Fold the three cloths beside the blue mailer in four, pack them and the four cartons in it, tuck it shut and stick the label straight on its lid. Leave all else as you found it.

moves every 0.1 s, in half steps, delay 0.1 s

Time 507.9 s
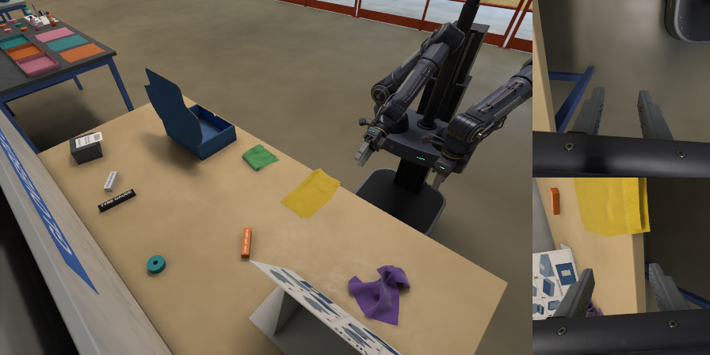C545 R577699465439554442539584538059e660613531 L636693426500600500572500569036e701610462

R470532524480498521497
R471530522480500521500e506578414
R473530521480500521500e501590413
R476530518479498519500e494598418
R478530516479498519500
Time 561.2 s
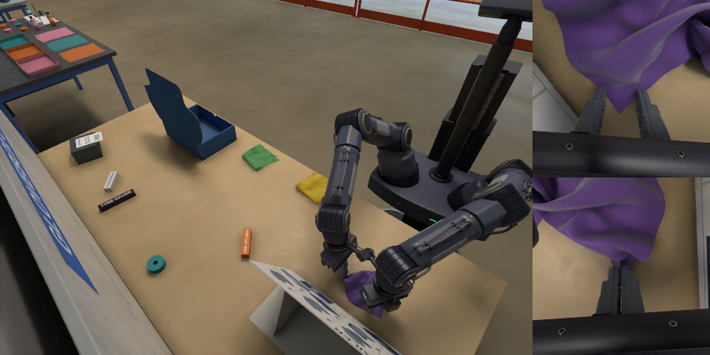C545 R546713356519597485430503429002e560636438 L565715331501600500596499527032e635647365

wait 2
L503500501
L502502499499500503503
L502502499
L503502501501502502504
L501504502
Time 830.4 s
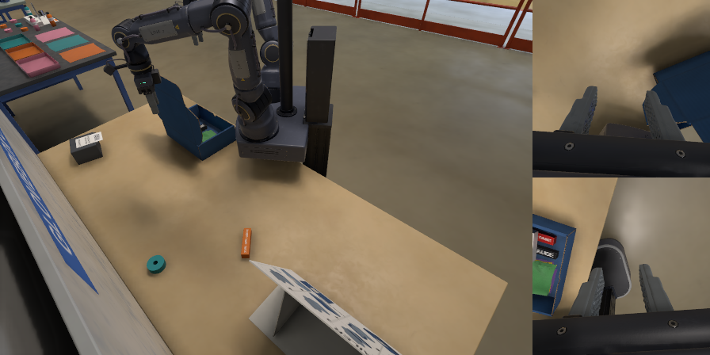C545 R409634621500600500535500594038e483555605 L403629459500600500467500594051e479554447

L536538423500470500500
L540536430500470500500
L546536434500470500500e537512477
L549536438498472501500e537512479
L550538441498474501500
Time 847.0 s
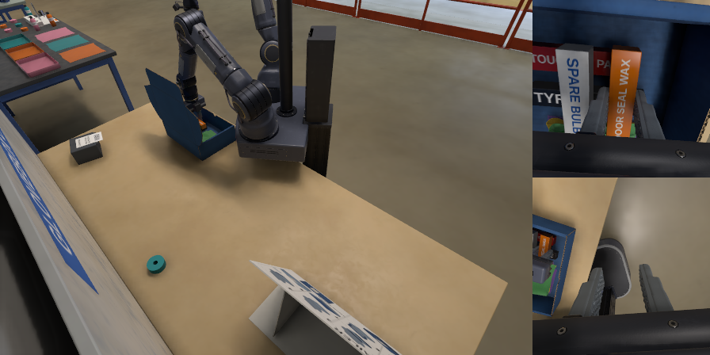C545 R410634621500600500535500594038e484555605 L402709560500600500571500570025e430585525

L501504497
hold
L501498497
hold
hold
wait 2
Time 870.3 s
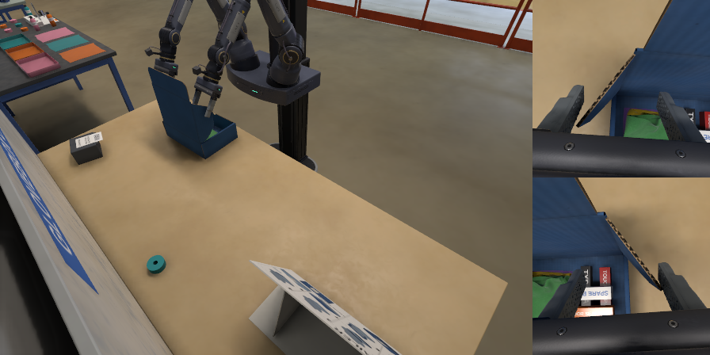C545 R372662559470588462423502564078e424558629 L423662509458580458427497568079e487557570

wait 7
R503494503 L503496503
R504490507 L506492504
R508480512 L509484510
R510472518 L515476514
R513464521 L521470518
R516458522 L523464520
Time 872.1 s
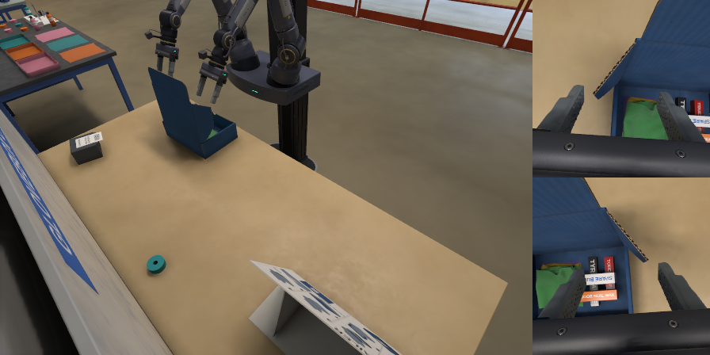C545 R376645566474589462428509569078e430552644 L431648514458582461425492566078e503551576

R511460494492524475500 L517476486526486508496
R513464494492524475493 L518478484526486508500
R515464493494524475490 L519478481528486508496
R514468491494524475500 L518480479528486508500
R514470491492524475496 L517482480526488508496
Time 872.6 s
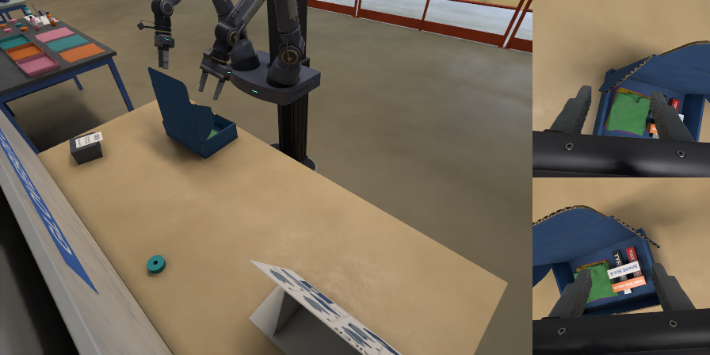C545 R379636564485591461447526581065e429552646 L435643510456586475419474552063e511551568

R516474491492524475500 L513484483526488508500
R516474491494524475497 L511488484526486508496
R513478489494524475500 L510492484526486508500
R513480489494524475497 L506496487527488506500
R514482491494524475500 L505498490527488498500
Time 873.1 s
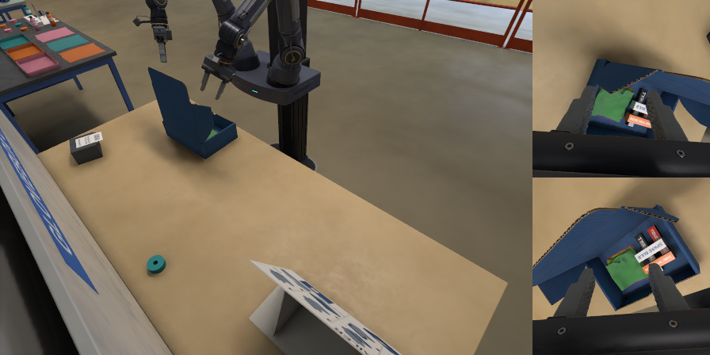C545 R383629561497590457476541588058e429552646 L438639504451587492416456533055e513552561

R512486492496524474500 L504502492525488492496
R510488492500522475500 L504504492524486490500
R510488492504522473496 L503506491526486489500
R510488491506522473500 L503506489526488489500
R507488489508522472500 L501508489526488489495
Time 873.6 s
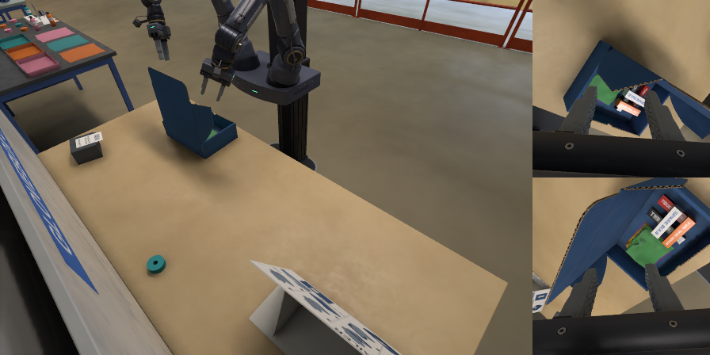C545 R386626558509589455507545589051e428553644 L439640501457590508411456511051e504555556

R506488487508522472500e496510461 L499510492526488489500
R504488486508520472497 L499514492525488487500
R503490484506520473500 L499514490525488487500
R500490481506522473500 L498516488526486489496
R501490479506522473500 L496518489526486489500
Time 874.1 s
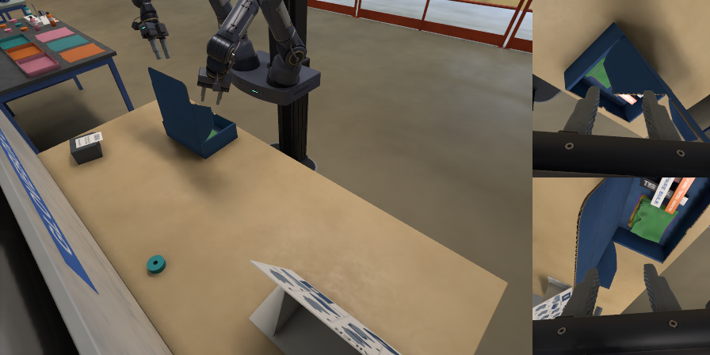C545 R386622553525587457538532587048e425556633 L438644498466590528406468489042e491564546

R501492477508522472496 L495520491526488489500
R500494475508520472500 L492522490526488489500
R498494473506520475500 L494522489524488490496
R498494473505520477500 L495524491522490491500
R500496475504516480500 L494522494520490491500
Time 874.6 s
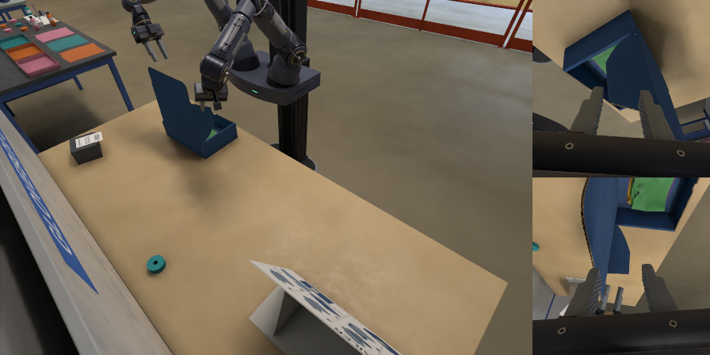C545 R386621546537583457559515579044e421561626 L437650494471585544406482473038e484574537

R498500475503512484500 L494520494516490493500
R496504474501508491497 L492516494515492495500
R494508475 L494512496511494496500
R494512477 L497510499508496498500
R496512482 L498506501506498498500
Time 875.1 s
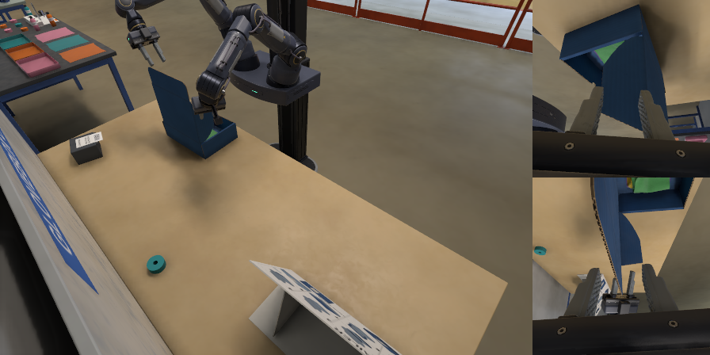C545 R385622539542579456568505573044e417566619 L435655492472579554407493463038e480584529

R497506490 L500504500504498499500
R499502498
L501500504
R501498502 L499498504500500500500
hold
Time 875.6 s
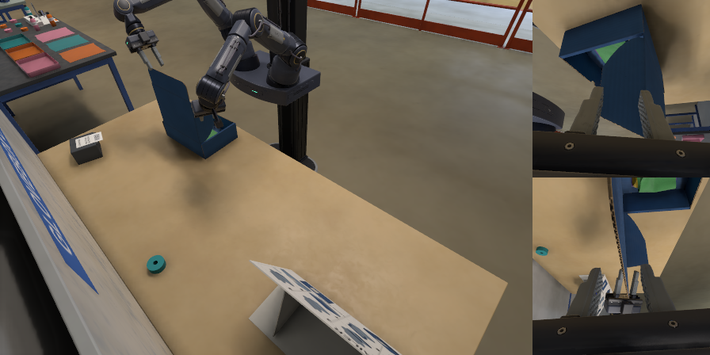C545 R384624536542579455568505573041e415568616 L434656492473578556408495462038e480586528

L501498502
hold
hold
hold
R508508499499500498496
R513518496499500498490
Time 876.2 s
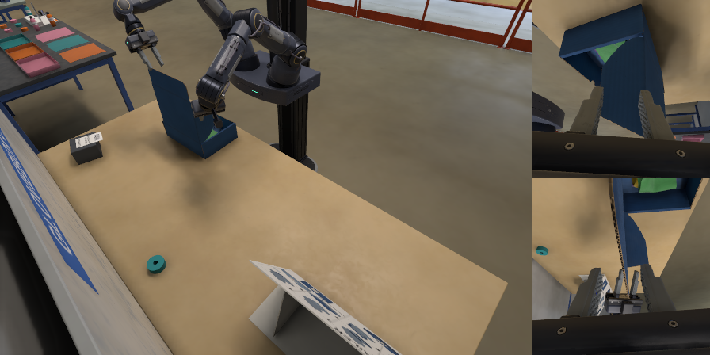C545 R384624535542579455568505573041e415568616 L434656492473578556408495462038e480586528

R520526491
R523532486500500500488
R522536484
R520534485498500501496
R517528486
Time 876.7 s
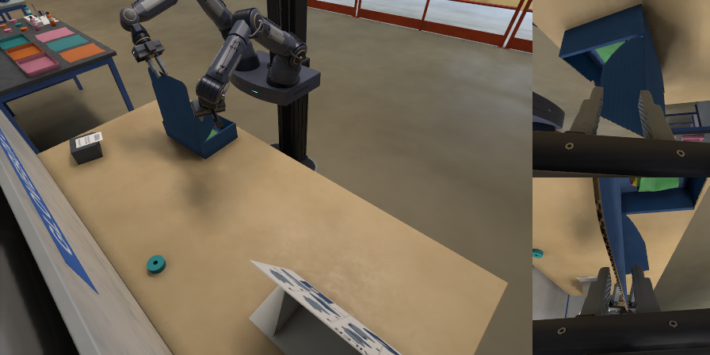C545 R389633531543578455568505573018e417569614 L434656492473578556408495462038e480586528

R513520489
R509510495
hold
hold
R499498504500500500491
hold
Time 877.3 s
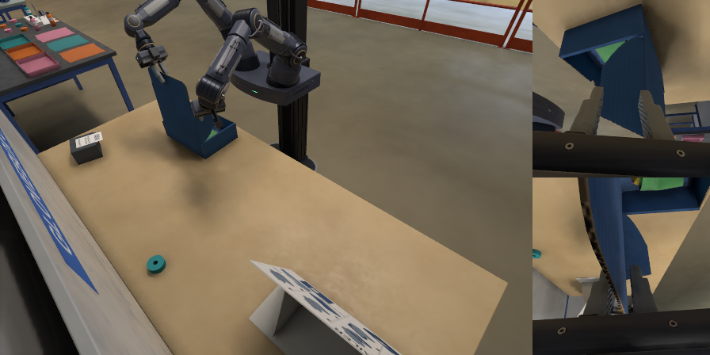C545 R391636529543578455568505573018e417570612 L434656492473578556408495462038e480586528

hold
hold
hold
hold
R501498502500500500492
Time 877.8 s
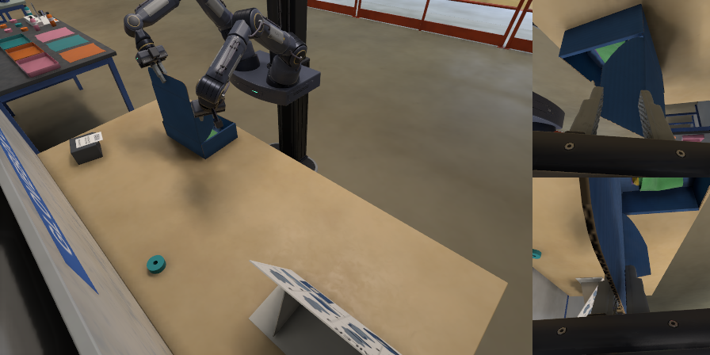C545 R391636529543578455568505573008e417570612 L434656492473578556408495462038e480586528

hold
hold
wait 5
R503500501499500503500
R503500503497500505500
R504500505496500508500
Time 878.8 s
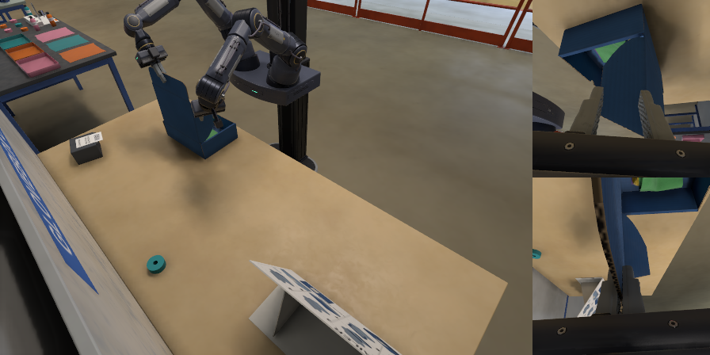C545 R391636529543578455567506574003e417570612 L434656492473578556408495462038e480586528

R504500507492500509500
R505500509489502512500
R507500508486502515500e521478518
R509502510484500516500
R510502511481500519500
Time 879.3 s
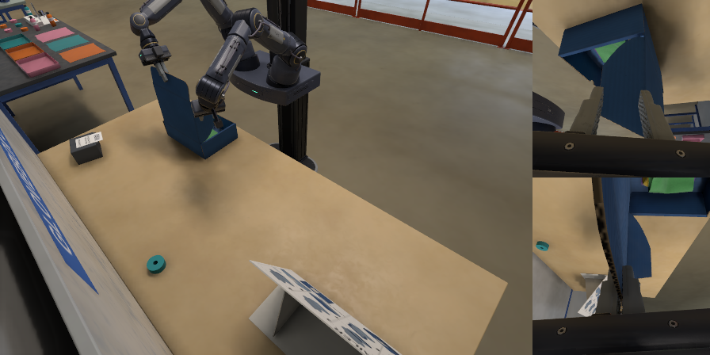C545 R392636531535577447566520572003e421564619 L434656492473578556408495462038e480586528

R510502511478502522500
R511504513475502525500
R513504513473500526500
R511504513472500524500
R511504513472500524500
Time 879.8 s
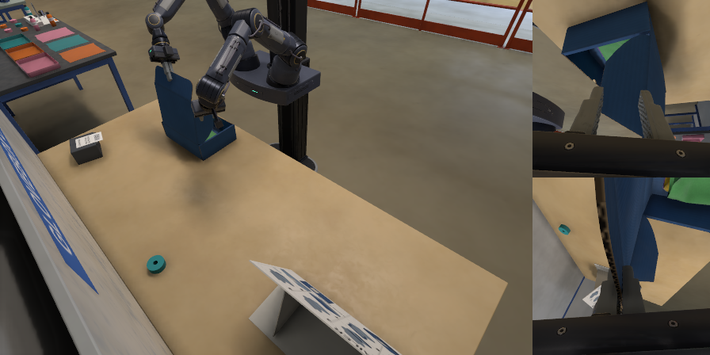C545 R396638534520570431559547565003e423557631 L434656492473578556408495462038e480586528

R511504513472500524500
R510504511472500524500
R508504510473500521500
R507504508473498521500
R506504506473498521500e481508506
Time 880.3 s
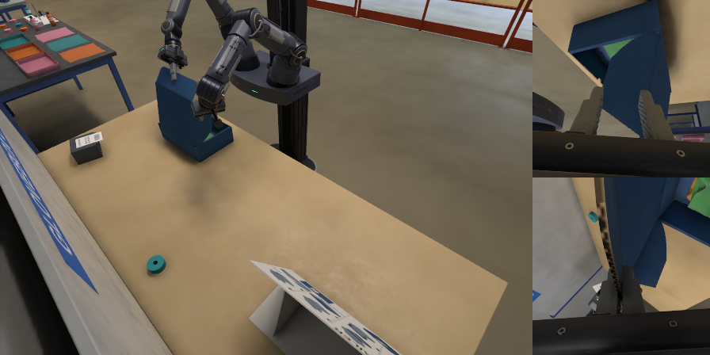C545 R398640537507557418549570553003e418557641 L434656492473578556408495462038e480586528

R506504506473498521500
R504506505474500523500
R501506504474500523500
R502506506474500523500
R502506506472500524500
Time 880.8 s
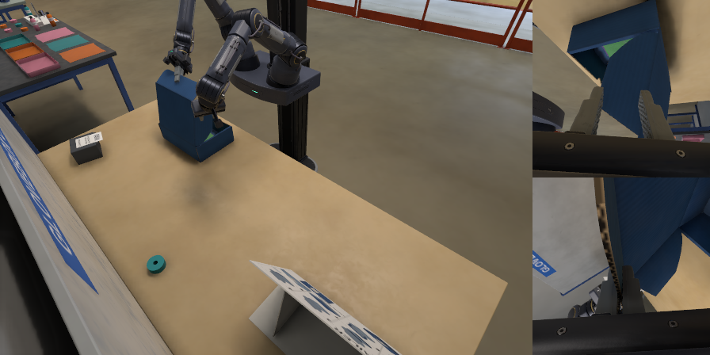C545 R399643538498536407531589534003e417559636 L434656492473578556408495462038e480586528

R502508506472500524500
R501510504474500523500
R501510504476500523500
R501510504476500523500
R501510504473500521500
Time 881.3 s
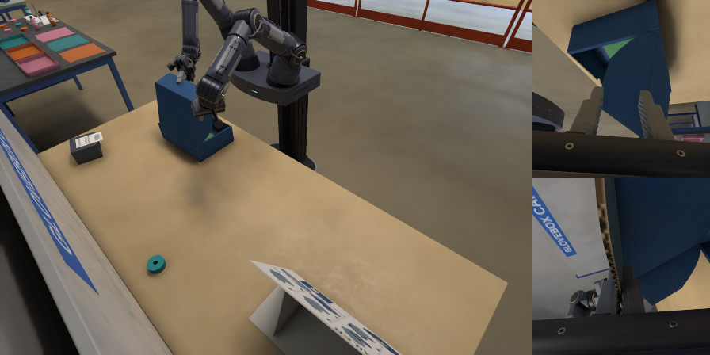C545 R400645539493516401512598515003e414564625 L434656492473578556408495462038e480586528

R501510502473500521500
R501510502474498523500
R501510502476498523500
R501510502475500521500
R501508502477500520500
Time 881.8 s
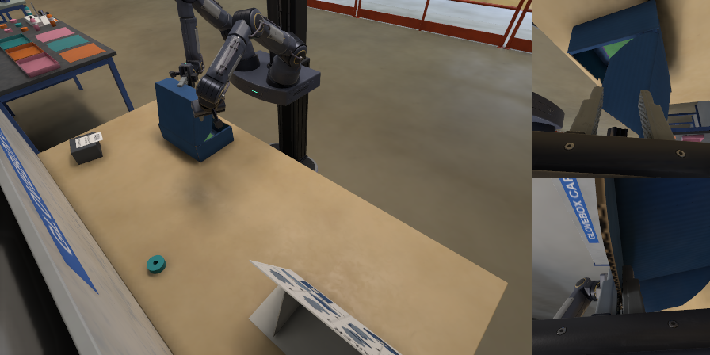C545 R400649539492492401492599493003e408577611 L434656492473578556408495462038e480586528

R501506502478500518500e474552471
R500506500482500516500e469546483
R498506501483500514500 Le492506501
R500504500487500511500e477534495
R501502502490500508500
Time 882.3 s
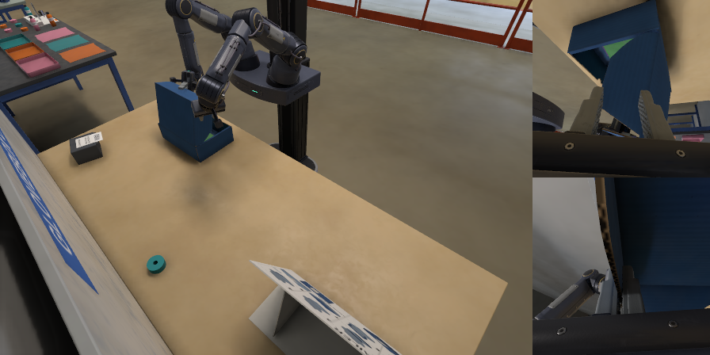C545 R399652538495473404476594474003e400590604 L434656492473578556408495462038e479587528

R501500502492500507500e480520502
hold
Re487510506
hold
hold
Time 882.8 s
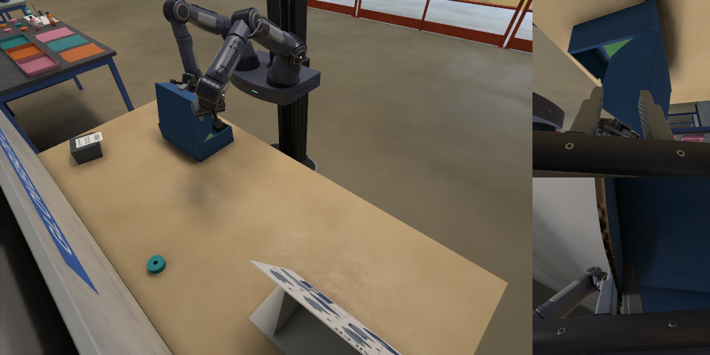C545 R399652538496469405473592471003e397593606 L434656492473578556408495462038e479587528

hold
R501498504500500500510
R501496504503500497512e492496513
R501494504506500494500e492486520
R501492504508500491519
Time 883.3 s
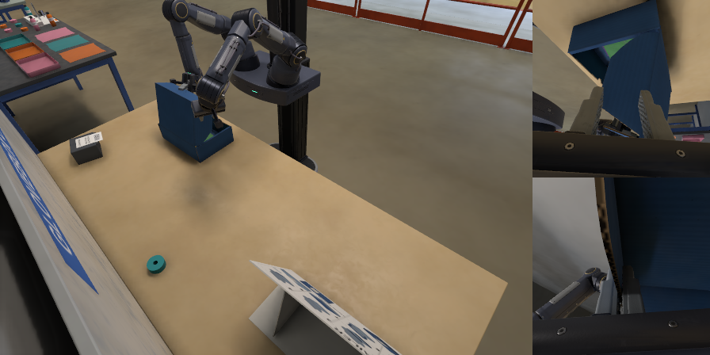C545 R399652538495472404475593474003e396591608 L434656492473578556408495462038e479587528

R503492503511500490500
R504494505513500489513
R501492504513500487500
R501492504513500487507
R501492504515498487500
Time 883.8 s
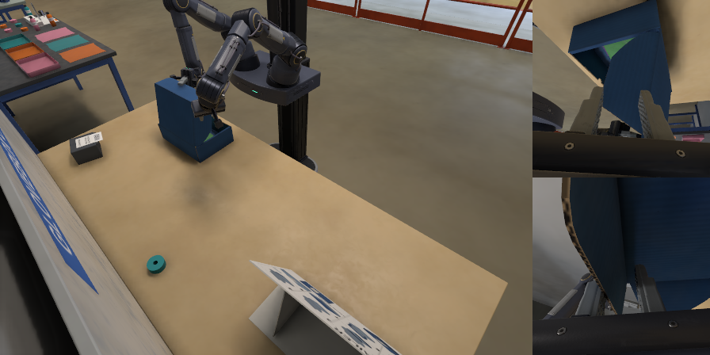C545 R400650539493484402486598485036e399583614 L434656492473578556408495462038e479587528

R503492503515498487506
R501492504513500489500
R501492504513500489507
R501490502513500487500
R503490501513500487500
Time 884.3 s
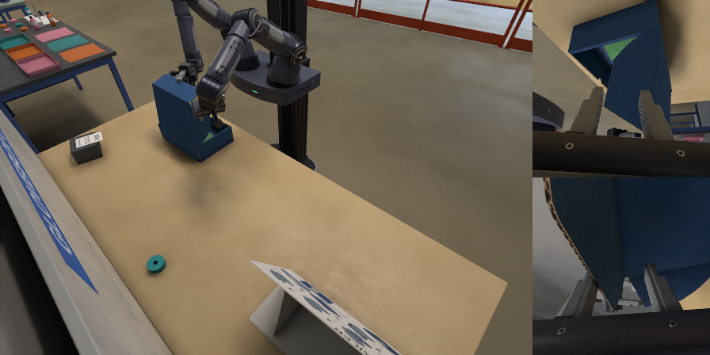C545 R400648539492497400496600497049e402576619 L434656492473578556408495462038e479587528

R503492501515500487500
R501492502515500487500
R501490502513500489500
R501490502513500489500
R502492506515500487500
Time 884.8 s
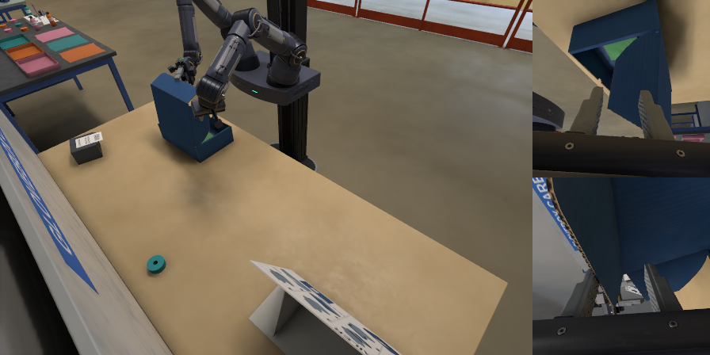C545 R400646539493512401510599511049e407567629 L434656492473578556408495462038e479587528

R501490508515500487500
R501488515513500489500
R500486519513500489500
R501486521513500487500
R499484521513500487500
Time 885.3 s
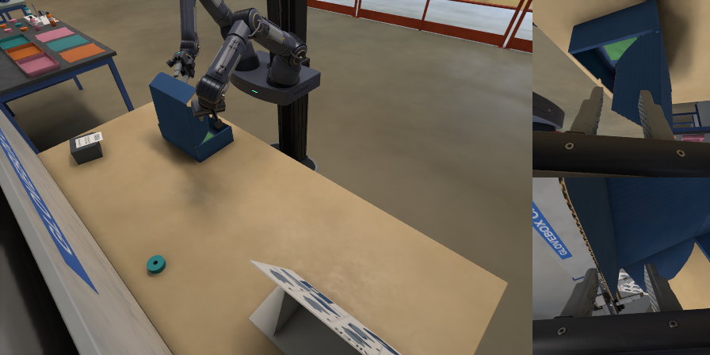C545 R400643542495524403520595523049e410562637 L434656492473578556408495462038e479587528

R499482521515500487500
R500482519515500487500
R499480517513498487500
R497480518513498487500
R497480518515500489500
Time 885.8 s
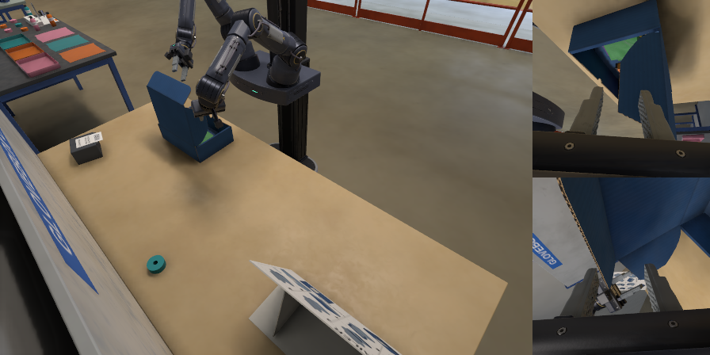C545 R399638547499537407532588535049e414558650 L434656492473578556408495462038e479587528

R497478518515500489500
R497476516513500487500
R496480514513500487500
R497488509
hold
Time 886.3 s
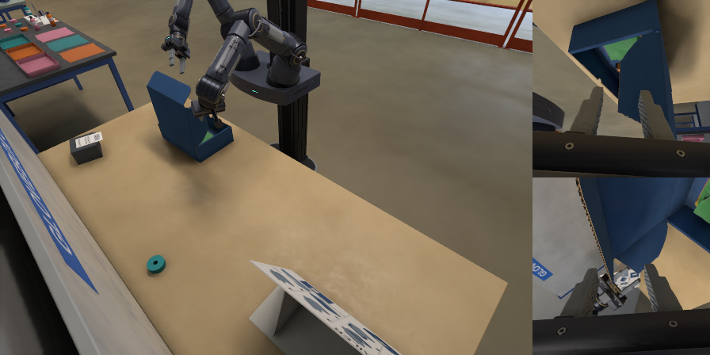C545 R398633551503548413541579545049e417556660 L434656492473578556408495462038e479587528

hold
hold
R498498507502500499500 L501500502
R493496511503498497500 L500500500
R483494518507496496500 L497502499
R471494526511496494500 L497504497499500498500
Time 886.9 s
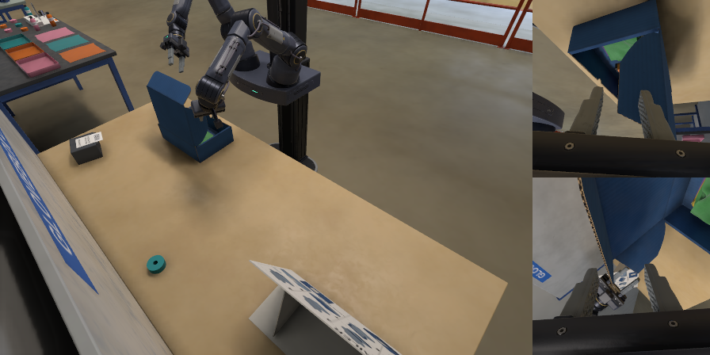C545 R397633552504549413541578547049e417556660 L434656492473578556408495462038e479587528

R461494536515494493500 L494506496
R452494541516492491500 L492508494497498499500
R445496543520492489500 L491508492
R441498545523490488497 L491508492497500499500
R442500540523490488500 L490508495
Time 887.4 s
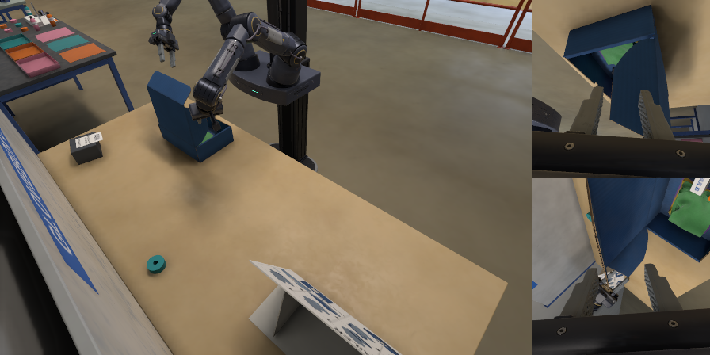C545 R383631562515562423544566561049e417556660 L432659489473579555408496461038e477591526

R442502536523490488500 L491508497
R449502529523490488500 L491508497497498499500
R454502526523490488500 L491506497
R454510519523492488500 L491504499
R451520512523490486497 L494504500499500498503
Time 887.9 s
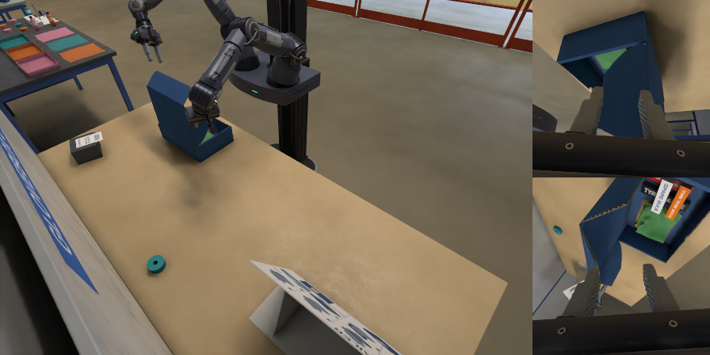C545 R368632571530575441544544578046e408561649 L429661488474580554408497461038e476594525

R446536503521490487500 L494504502
R444550497522490489500 L495502504497498499500
R443560493523490488500 L495500504497498499500
R448562488523490488500 L496498506497500499503
R453560486523490488500 L494498508
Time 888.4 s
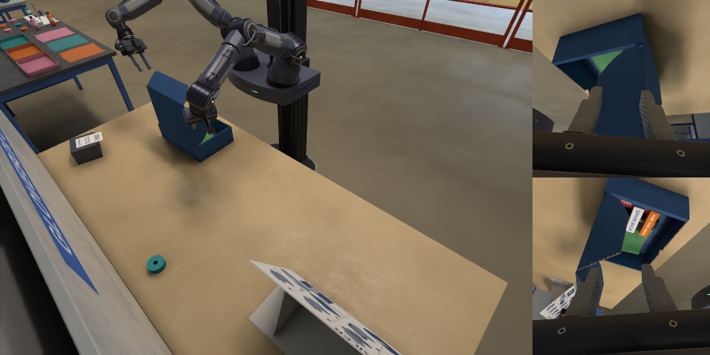C545 R354643571543581459541523588043e394575634 L427662488475581553408498460041e475594526

R463556485522492489497 L494498508500500500500
R480546483516494491500 L492498509
R497536478511496494500 L493498511
R517528467 L494498513
R533522460 L495498510
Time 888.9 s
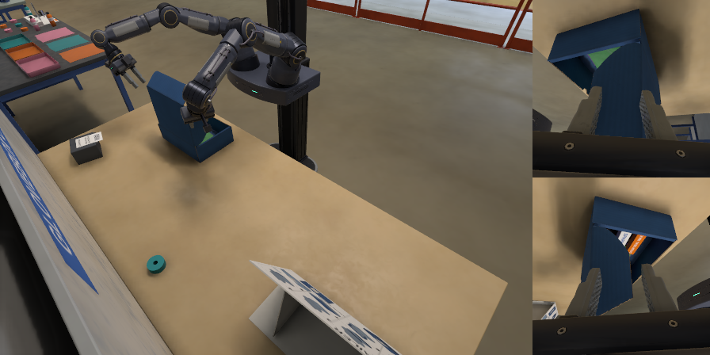C545 R346658566554581478535502594040e382602619 L424662490475582552408498460041e473593527

R539516460 L495498510
R536512467 L496498508
R525506479 L497498505
R515502487 L499500504
hold
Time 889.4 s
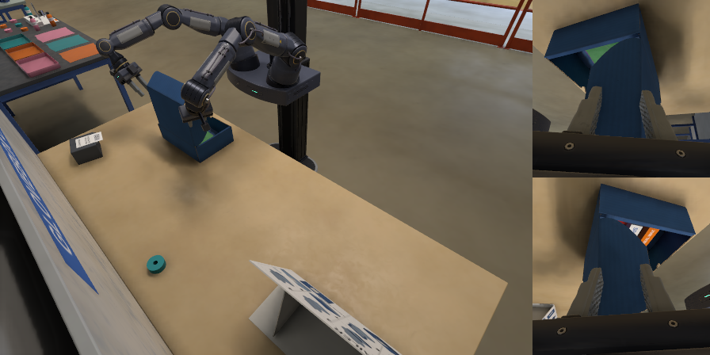C545 R354662556554581478535502594040e385600614 L423662492475581552408498460041e473593528

R504498501
hold
R503498501500498500500
hold
hold
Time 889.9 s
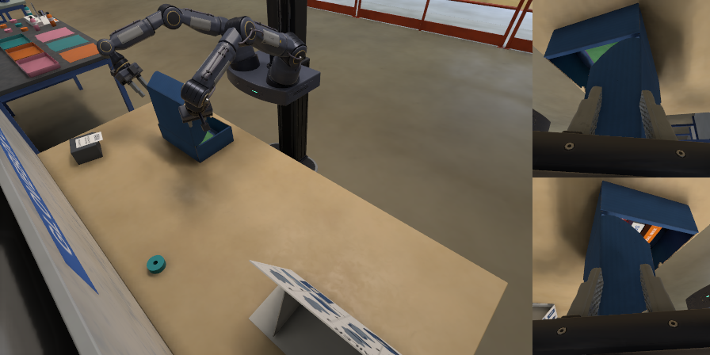C545 R354662555554581478535502594040e386601614 L423662492475581552408498460041e473593528

L499496504
R506498500498502501500 L496496506
R511498496 L493498511
R516498491 L490498514
R517500488 L489498516
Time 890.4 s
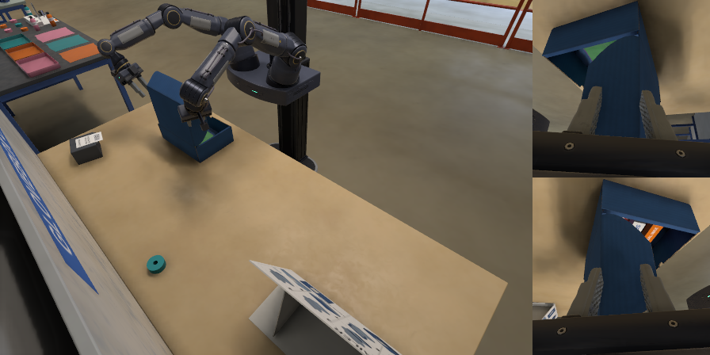C545 R355662555554581477535503594040e386599614 L421662493475581552408498460041e472592529

R517498488499500503500 L487498517499500503500
R520498489 L487498517
R520498489 L489498516
R517498488 L487500517
R517498486 L485500518
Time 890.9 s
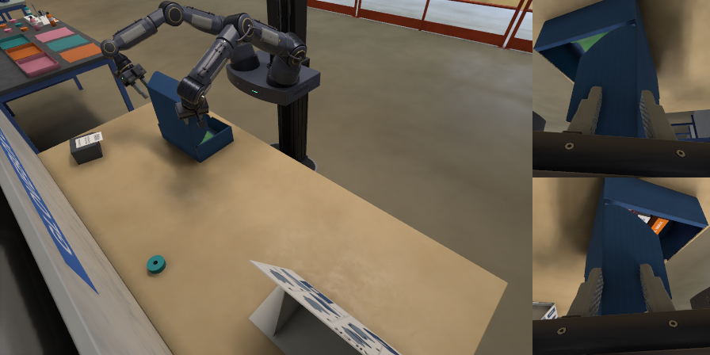C545 R360662551553582477535503594040e389596613 L418662497474582552408497460041e471591531

R517500488 L487500517498500501500
R518498490498500501500 L490498516
R515498493 L492496513
R511498496 L495498510
hold
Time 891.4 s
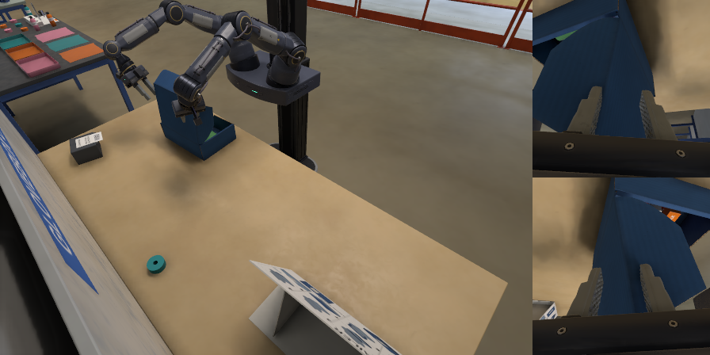C545 R363662548553582477535504594040e390595612 L414662500474582551408496460041e470589534

hold
hold
R501498502 L504498501
R496496508 L510496497
R488492514 L515494489
R480490521 L522490482
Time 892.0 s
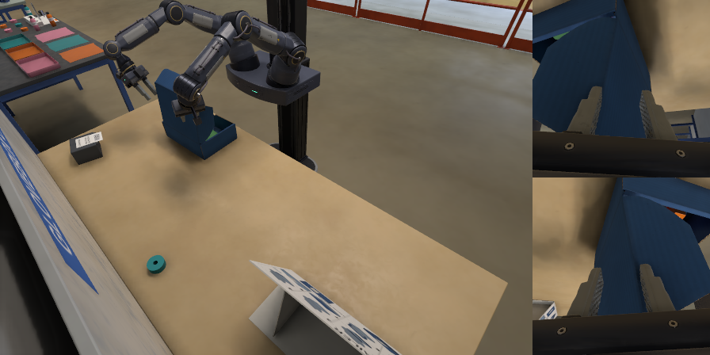C545 R363662548553582477535504594040e390595612 L414662500474582551408496460041e470589534

R473488528 L530486476e506508487
R470486531 L533484472
R474484530499494503500 L532484477497504503500
R481484525496488508500 L527484481493510504500
R487484523491482511500 L526484483489518506500
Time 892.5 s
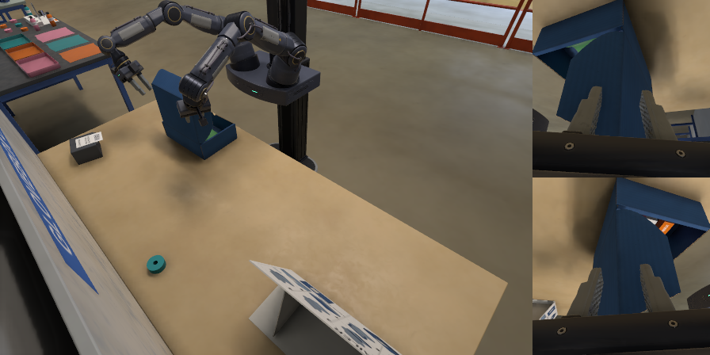C545 R355659555552582477532505594040e387596615 L422658493474582550408494462041e474589531

R487484523490478514500 L527484485486524509500
R487482523489474516500 L525484487483526512500
R489482525487472517500 L526482489481528513500
R491482524487472517500 L527484491482528510500
R493482523489472516500 L527484491482528510500
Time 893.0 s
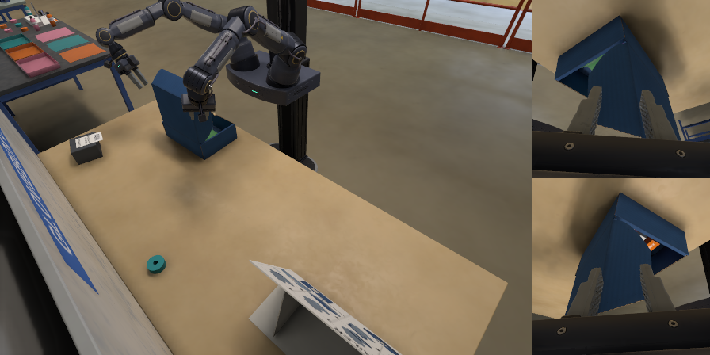C545 R351654562545587479508519598040e389590619 L429654489477587544403481486041e477584532

R495484523489472516500 L525484494482526510500
R495484525487472517500e514472512 L526482496482528510500
R498484526487472517500 L525484500482528510500
R497484524489472518500 L525486500483528512500
R499486521489472516500 L523486501483528512500
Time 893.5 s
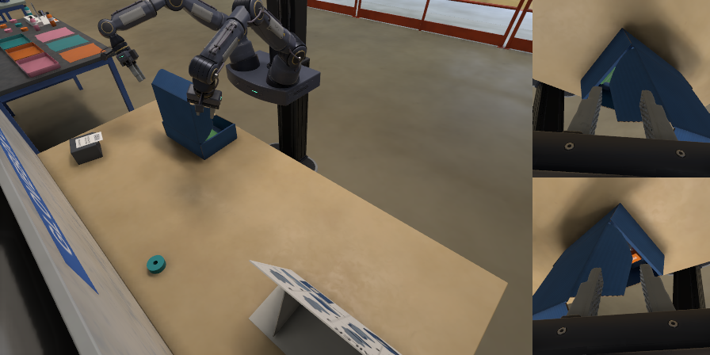C545 R350651567537591480481529594040e392583623 L435651487478591535405472513041e481577535

R501486521489472516500 L522486503482526510500
R501488523487472517500 L521488506482526510500
R505488522487472517500 L521488506483528512500e519476519
R505488522489474516500 L521488506481528513500
R506488519489474516500 L521490506480528511500
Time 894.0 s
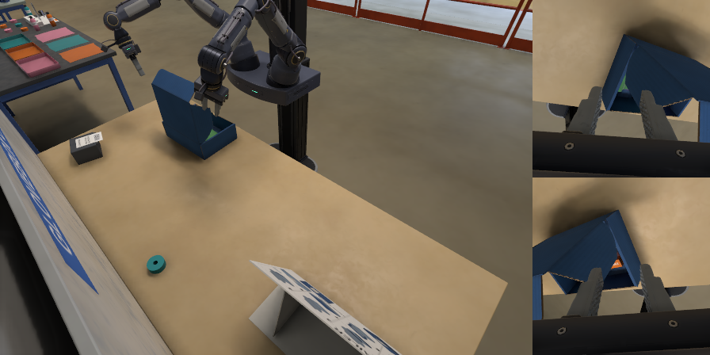C545 R350647573527594477449534579040e397573632 L441647488475594525417466545041e490568541

R506490517487472517500 L520492508482528510500
R506492517487472517500 L518492509482526510500
R507494516489472516500 L516492511482526510500
R509494516489472516500 L514494512483528512500
R509496514487472519500 L513496513481528513500
